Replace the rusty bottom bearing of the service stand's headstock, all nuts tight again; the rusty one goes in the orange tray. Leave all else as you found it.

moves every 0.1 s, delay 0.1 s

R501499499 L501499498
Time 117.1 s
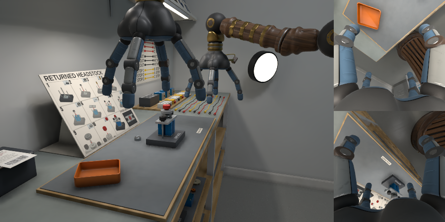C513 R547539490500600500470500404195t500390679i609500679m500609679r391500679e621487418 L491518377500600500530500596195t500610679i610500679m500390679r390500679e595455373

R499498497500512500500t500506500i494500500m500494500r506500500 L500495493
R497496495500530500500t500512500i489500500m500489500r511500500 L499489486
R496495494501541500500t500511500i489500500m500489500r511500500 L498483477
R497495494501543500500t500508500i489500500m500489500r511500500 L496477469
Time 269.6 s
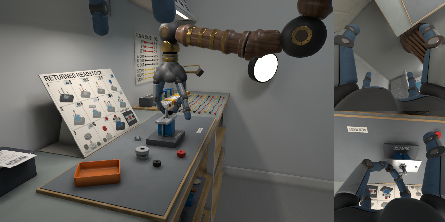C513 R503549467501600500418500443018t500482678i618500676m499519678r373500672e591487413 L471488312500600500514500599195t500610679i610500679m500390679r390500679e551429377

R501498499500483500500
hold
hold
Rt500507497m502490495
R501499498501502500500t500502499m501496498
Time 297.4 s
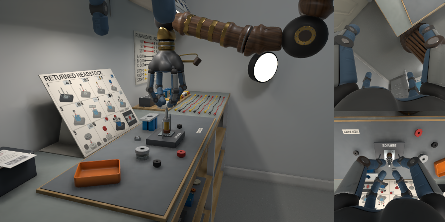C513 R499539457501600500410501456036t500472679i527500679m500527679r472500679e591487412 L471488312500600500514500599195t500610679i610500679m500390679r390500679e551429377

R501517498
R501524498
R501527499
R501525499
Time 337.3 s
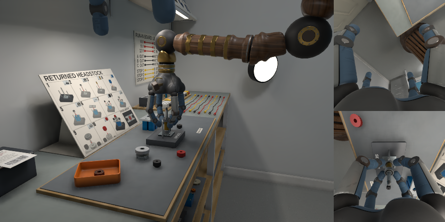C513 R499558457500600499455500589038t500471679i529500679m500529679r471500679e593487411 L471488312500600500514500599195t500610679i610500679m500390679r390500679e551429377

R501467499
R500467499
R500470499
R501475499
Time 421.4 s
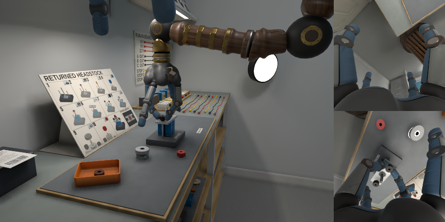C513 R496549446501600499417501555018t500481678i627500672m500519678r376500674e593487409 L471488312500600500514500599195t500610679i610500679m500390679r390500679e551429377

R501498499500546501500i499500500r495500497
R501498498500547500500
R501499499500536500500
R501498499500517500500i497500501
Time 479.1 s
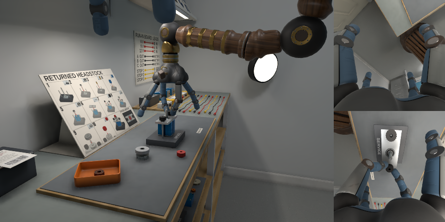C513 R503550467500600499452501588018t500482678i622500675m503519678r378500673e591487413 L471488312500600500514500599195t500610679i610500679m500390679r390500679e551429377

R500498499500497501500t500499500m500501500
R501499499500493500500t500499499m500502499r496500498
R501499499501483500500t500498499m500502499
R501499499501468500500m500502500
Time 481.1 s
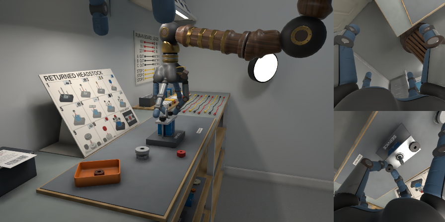C513 R502550467500600499407501536019t500480678i644500660m500519678r356500660e591487413 L471488312500600500514500599195t500610679i610500679m500390679r390500679e551429377

R501498498501542500500i492500506m499484491r508500506
R501498499500545500500t500510495i492500506m497484492r508500506
R501498499500535501500i492500505m494484491r508500505
R500498499500516501500i492500505m491485492r508500505
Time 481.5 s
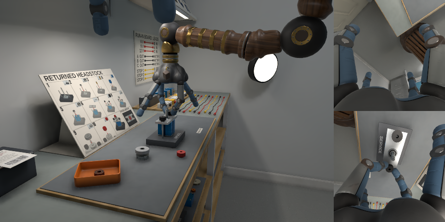C513 R503550467501600500445501583016t500482678i634500667m506518678r367500668e591487413 L471488312500600500514500599195t500610679i610500679m500390679r390500679e551429377

Ri492500505r508500505
R500498499500500500500i492500505m490485492r508500505
Rt501510494i491500505r509500505
Rt500505497i498500501m496492496r502500501
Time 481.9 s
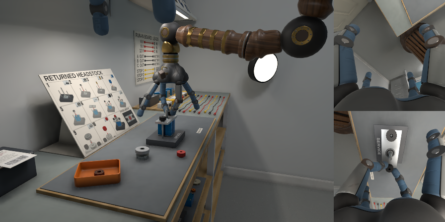C513 R503550467500600499451501587017t500482678i625500673m505518678r376500673e591487412 L471488312500600500514500599195t500610679i610500679m500390679r390500679e551429377

Rt500501500i505500497m501500500r495500497
Rt500499500m500501500
Rt500499500m500502500
Rt500498499m499502499
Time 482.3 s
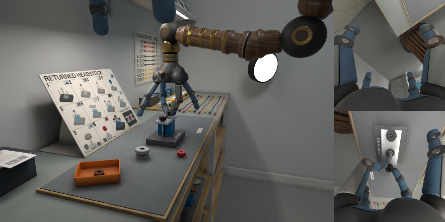C513 R502550467500600499451501587019t500480679i625500673m506519678r375500673e591487413 L471488312500600500514500599195t500610679i610500679m500390679r390500679e551429377

Rt500498499m500503499
Rt500498499
Rt500499500i503500498m499502500r497500498
R502495499t500498501i511500493m497502501r489500493
R502489499i514500490m496502501r486500491
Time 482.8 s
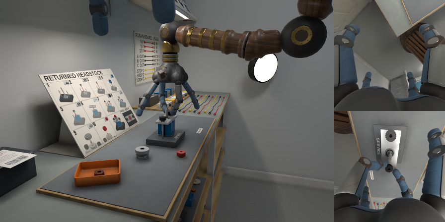C513 R502550467500600499451501587025t500477678i627500671m505522677r373500671e591487413 L471488312500600500514500599195t500610679i610500679m500390679r390500679e551429377

R501484499i513500490m497502501r487500491
R500482499i509500493m498501501r492500493
R501486498r495500496
R501493499i503500498r496500496
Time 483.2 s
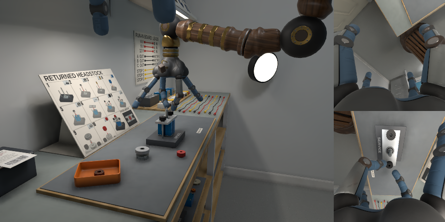C513 R502544467500600500451500587029t500476678i643500660m501524678r358500661e591487413 L471488312500600500514500599195t500610679i610500679m500390679r390500679e551429377

R501498499m499500500
Rr495500496
Ri502500498r497500497
Rt500495502i500500499m500505502r499500499
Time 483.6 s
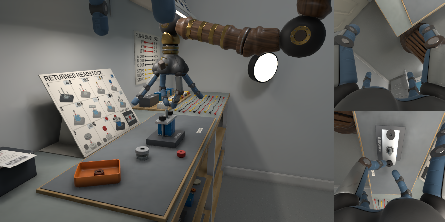C513 R502542467500600499451500587029t500476678i644500659m500524679r358500661e590487413 L471488312500600500514500599195t500610679i610500679m500390679r390500679e551429377

Rt500475507i492500506m500525507r509500507
Rt500446507i480500513m500555507r522500514
Rt500430500i474500514m500571499r530500517
Rt500445494i479500509m500559493r525500513
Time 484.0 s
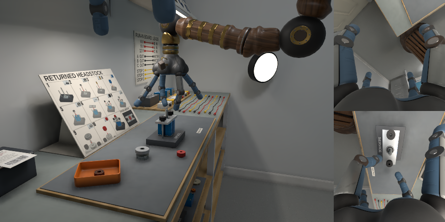C513 R502542467500600499451501587084t500447686i631500670m500551686r365500666e590487413 L471488312500600500514500599195t500610679i610500679m500390679r390500679e551429377

Rt500468492
hold
hold
hold
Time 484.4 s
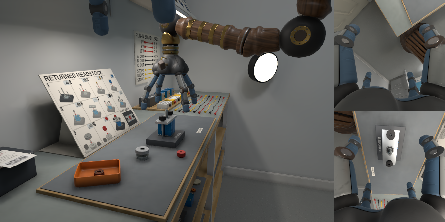C513 R502542467500600499451501587195t500390679i610500679m500608680r390500679e590487413 L471488312500600500514500599195t500610679i610500679m500390679r390500679e551429377

R499489494t500504500i499500500m500500499r501500500
R496481488500501500500t500513500i493500500m500494500r507500500
R492484480t500513500i488500500m500489500r512500500
R489492473t500510500i489500500m500489500r511500500
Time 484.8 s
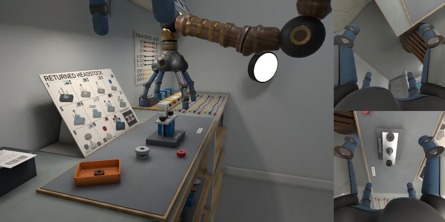C513 R502539466500600500451500587195t500392679i609500679m500608679r391500679e590486413 L471488312500600500514500599195t500610679i610500679m500390679r390500679e551429377

R487497469t500506500i489500499m500490499r510500499
R487499469500501500500t500505500i489500500m500490500r510500500
R488501469t500504500i489500500m500489500r511500500
R488502469t500505500i488500500m500488500r511500500
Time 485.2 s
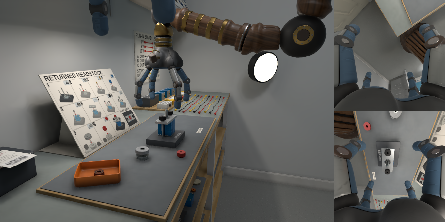C513 R496537453500600500453500588166t500407679i591500679m500592679r408500679e589486411 L471488312500600500514500599195t500610679i610500679m500390679r390500679e551429377

R488503470t500507500i488500500m500489500r511500500
R487504470t500508500i488500500m500489500r511500500
R487506471500501501500t500509500i488500500m500488500r511500500
R488509471t500509500i488500500m500488500r511500500
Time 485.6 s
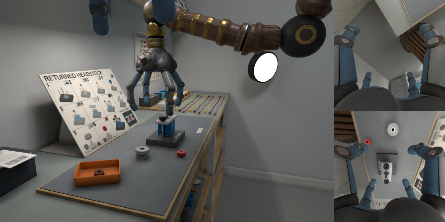C513 R490538440500600500453500588143t500415679i576500679m500578679r422500679e588486410 L471488312500600500514500599195t500610679i610500679m500390679r390500679e551429377

R490514474t500509500i488500500m500488500r512500500
R490518476499500500500t500509500i488500500m500488500r512500500
R491522478499501500500t500509500i488500500m500488500r512500500
R492523480t500511500i488500500m500488500r512500500
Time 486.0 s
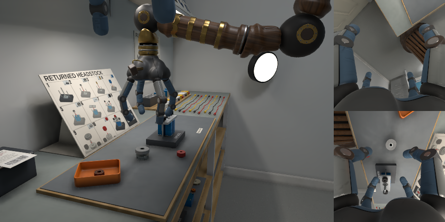C513 R485545428501600500454501589117t500427679i562500679m500563679r436500679e586486408 L471488312500600500514500599195t500610679i610500679m500390679r390500679e551429378

R494523482t500512500i488500500m500488500r513500500
R495521484500500501500t500512500i488500500m500487500r513500500
R496516487t500512500i488500500m500487500r513500500
R498511491500501501500t500513500i489500500m500488500r512500500
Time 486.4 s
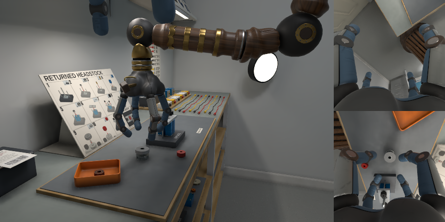C513 R481556421501600500455501589087t500442679i547500679m500548679r452500679e585486407 L471488312500600500514500599195t500610679i610500679m500390679r390500679e552429378

R499505495t500513500i494500500m500494500r506500500
Rt500513500i497500500m500496500r505500500
Rt500502499i495500498m500495498r506500498
Rt500504497i490500496m500489496r511500496
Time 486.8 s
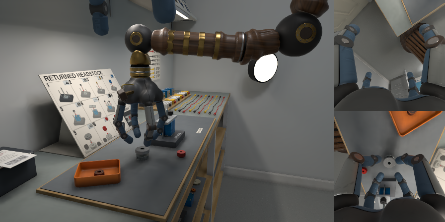C513 R480559418500600500455500590060t500459679i537500679m500538679r462500679e584486407 L471488312500600500514500599195t500610679i610500679m500390679r390500679e552429378

Rt500502500i499500500m500499500r501500500
Rt500507499i496500499m500496499r504500499
Rt500509497i491500496m500491496r509500496
Rt500501501i504500501m500504501r496500501
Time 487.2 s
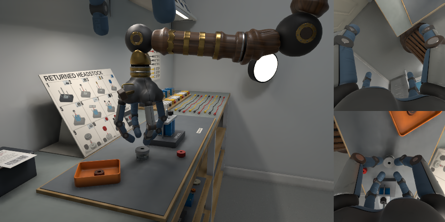C513 R480559418500600499455500590049t500463678i532500677m500532678r468500678e584486407 L471488312500600500514500599195t500610679i610500679m500390679r390500679e551429378

Ri508500503
Rr491500503
hold
R501500499
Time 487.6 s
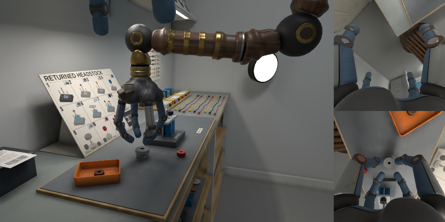C513 R480559418500600499455500590051t500464679i535500678m500535678r465500678e584486407 L471488312500600500514500599195t500610679i610500679m500390679r390500679e551429378

R501507499
R501516499
R501520500
R501520500
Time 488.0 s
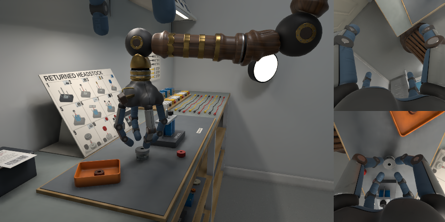C513 R480563418500600499455501590052t500464679i536500679m500536678r464500679e584486407 L471488312500600500514500599195t500610679i610500679m500390679r390500679e551429378

R501517499
R501513499
R501508499
R501505499
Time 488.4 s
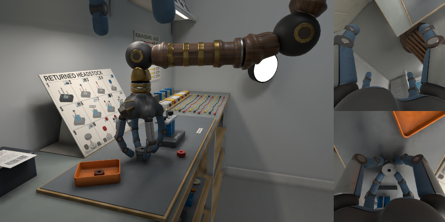C513 R480571419500600499455501590052t500464679i536500679m500536678r464500679e583486407 L471488312500600500514500599195t500610679i610500679m500390679r390500679e552429378

R501502499
hold
hold
Rt500505500i495500500m500496500r504500500
hold
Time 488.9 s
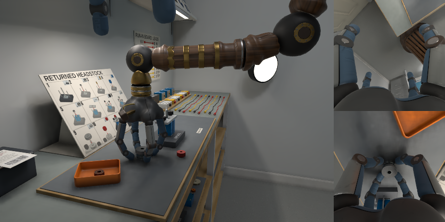C513 R480572419500600499455500590052t500464679i536500679m500536678r464500679e583486407 L471488312500600500514500599195t500610679i610500679m500390679r390500679e551429378

Rt500505500i495500500m500496500r505500500
Rt500505500i495500500m500496500r505500500
Rt500505500i495500500m500496500r505500500
Rt500505500i495500500m500496500r505500500
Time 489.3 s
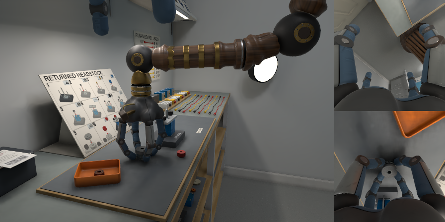C513 R480572419500600499455500590043t500470679i531500679m500532679r468500679e583486407 L471488312500600500514500599195t500610679i610500679m500390679r390500679e551429378

Rt500500499i494500500m500496500r505500500
Rt500502499i497500499m500498499r502500499
R500500499t500506497i493500496m500494497r506500497
Rt500509496i489500493m500490495r510500494
R501494499t500509496i488500494m500489495r512500494
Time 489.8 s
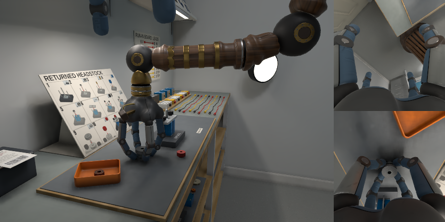C513 R480572419500600499455500590036t500473679i527500679m500528679r472500679e583486407 L471488312500600500514500599195t500610679i610500679m500390679r390500679e551429377

R501484499
R503473502
R505464508t500507497i489499495m500490495r510500495
R509461516t500508497i488499495m500489495r511500495
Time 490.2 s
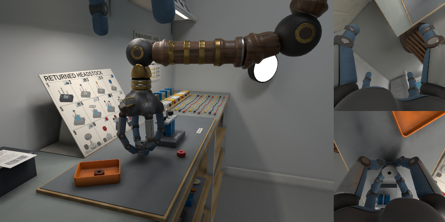C513 R480568419500600500455500589034t500474678i527500679m500528678r473500678e585486407 L471488312500600500514500599195t500610679i610500679m500390679r390500679e551429378

R513461523
R515463527
R516464530t500508496
R518468533
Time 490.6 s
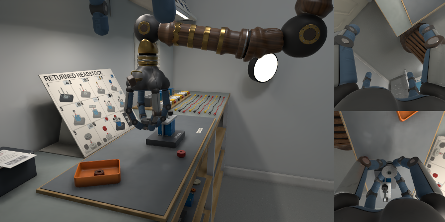C513 R485549429499600499455500590034t500474679i527500679m500528678r473500678e588486408 L471488312500600500514500599195t500610679i610500679m500390679r390500679e551429378

R519474537
R520480537
R519483535
R517489531
